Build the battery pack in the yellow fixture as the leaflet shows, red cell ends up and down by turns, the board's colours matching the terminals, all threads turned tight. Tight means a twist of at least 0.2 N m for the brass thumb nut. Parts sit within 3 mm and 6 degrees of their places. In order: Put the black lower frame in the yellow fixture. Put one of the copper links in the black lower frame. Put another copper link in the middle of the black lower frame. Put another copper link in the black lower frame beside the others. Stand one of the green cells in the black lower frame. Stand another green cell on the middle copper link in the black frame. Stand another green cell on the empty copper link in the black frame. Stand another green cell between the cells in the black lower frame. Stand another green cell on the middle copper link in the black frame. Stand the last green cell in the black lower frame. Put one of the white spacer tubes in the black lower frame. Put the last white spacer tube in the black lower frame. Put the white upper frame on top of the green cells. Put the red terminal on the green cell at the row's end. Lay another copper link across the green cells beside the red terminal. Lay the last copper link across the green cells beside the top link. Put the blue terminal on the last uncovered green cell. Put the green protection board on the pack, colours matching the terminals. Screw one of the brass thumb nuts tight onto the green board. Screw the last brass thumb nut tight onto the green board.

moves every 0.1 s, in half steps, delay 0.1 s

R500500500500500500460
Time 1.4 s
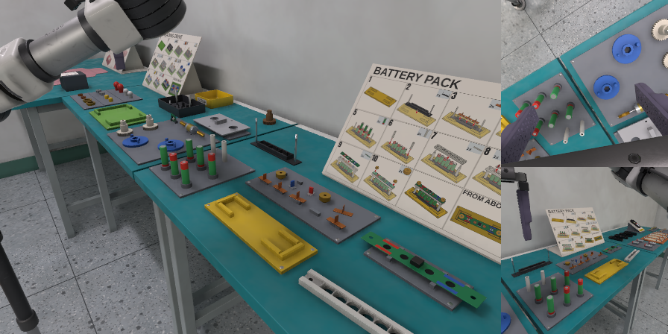C527 R416537470500600500467500594110e459499393

R510502500500502500460
R526506503500506500460
R552520506500512500500
R578536507500520500460
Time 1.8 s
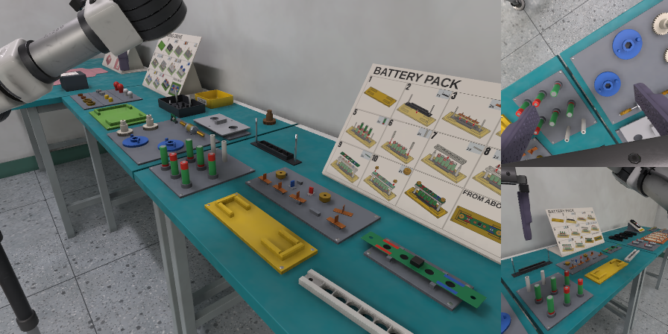C527 R420538470500600500470500595101e459500392

R597548506500528500460
R608552509500536500469
R612554509500540500500
R612556509500544498500
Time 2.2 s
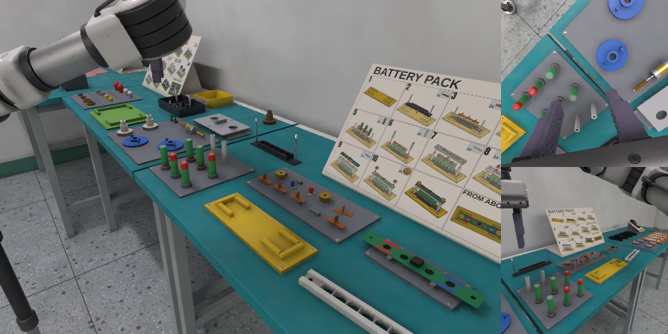C527 R441549472499600500492500600048e462506386

R612554511500548498500
R612554511502550498500
R612554511502550498500
R614554510500552498500
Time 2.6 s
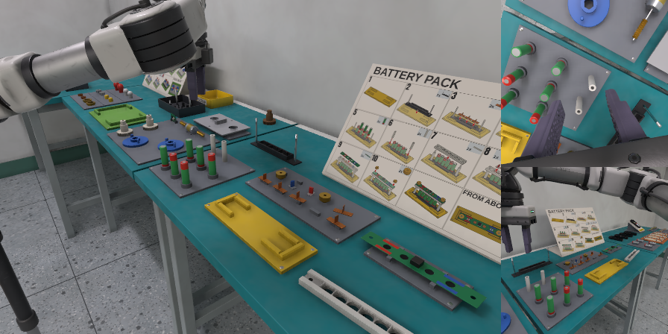C527 R466561474499600500528500596048e464512384

R614556510500550500500
R612556511500548500500
R611554513500546498500
R612552511500542498500
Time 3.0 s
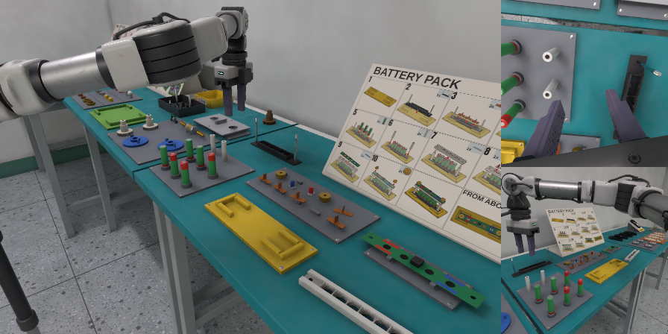C527 R490573475499600499561501580048e465518388

R606550510502534498500
R594546510502528498500
R573540510500520498500
R553532508500512498500
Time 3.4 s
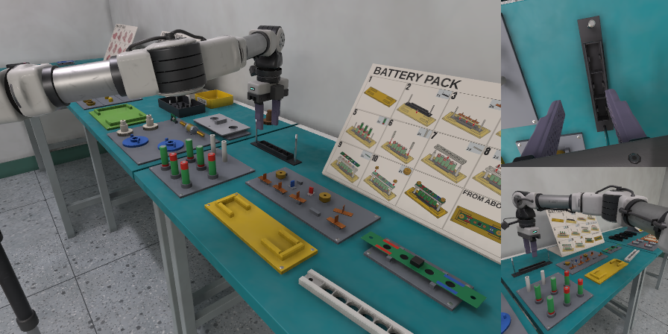C527 R512584477499600500578501562048e466525398

R531522506500506498500
R511512504
R502506502
hold
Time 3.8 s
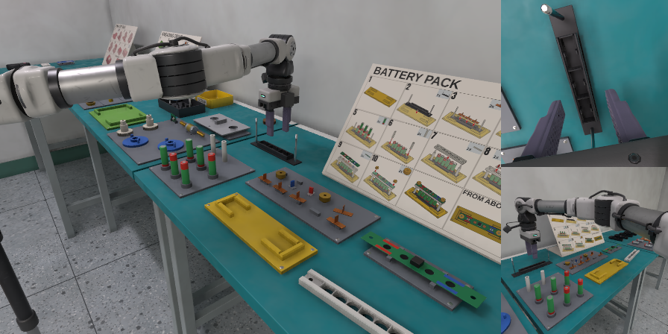C527 R517588478500600500581501559048e465529404

hold
R498502502
R494514499
R489528496
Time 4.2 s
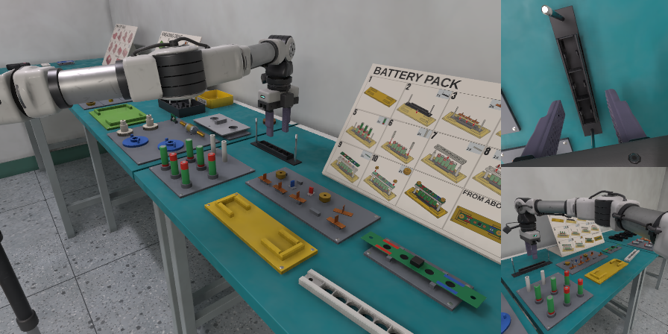C527 R517589478500600500581500559048e465529404

R493538495
R496542497
R498542500
R500540502
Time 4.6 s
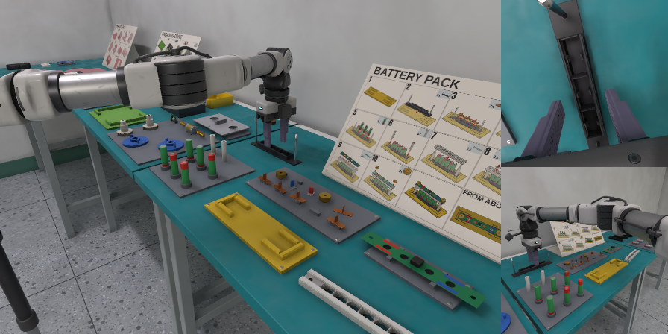C527 R516597477500600500581500559048e466532402

R500526500
R500514500
hold
hold
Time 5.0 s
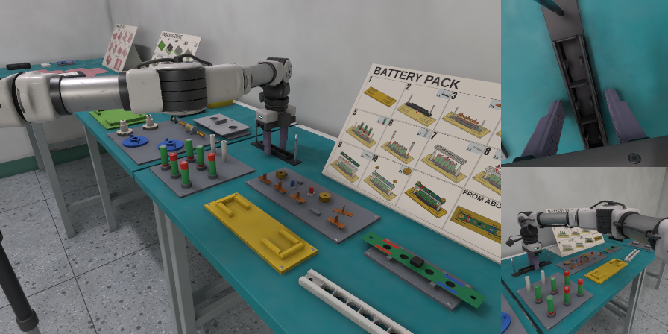C527 R516603477500600500581500559048e466535402

R500500500500500498474
hold
hold
hold
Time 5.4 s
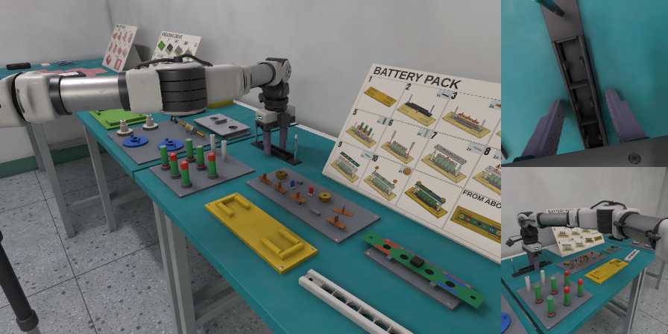C527 R516603477501600500580500559047e466535402

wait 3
R500500500500500500494
hold
hold
R500480500
R500460498
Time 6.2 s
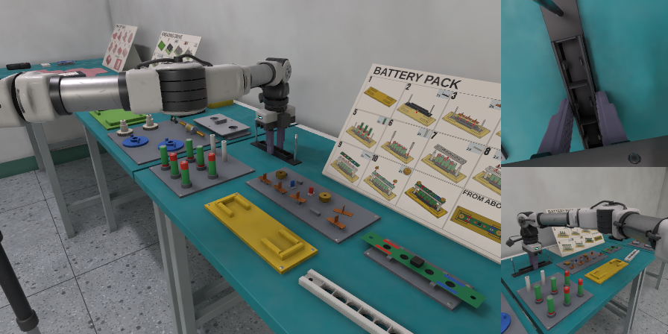C527 R516603477501600500581500559027e466535402

R497438485
R492432466
R487454430
R483484399
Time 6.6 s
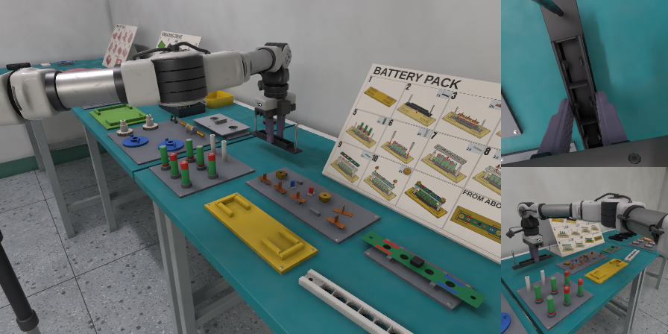C527 R515591473501600500581499559027e466529397

R482500382
R480502382
R478502384
R478502382
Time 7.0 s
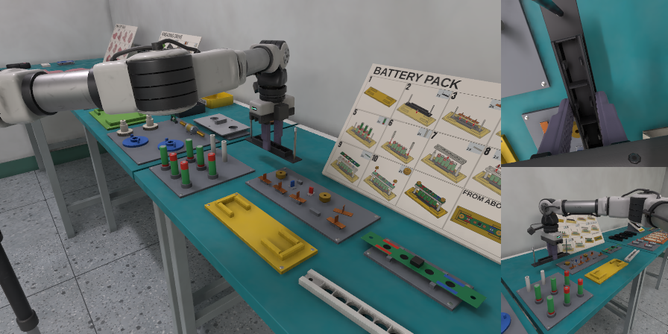C527 R511589450501600500581499559027e465526372

R480502382
R480502382
R480500384
R480500384
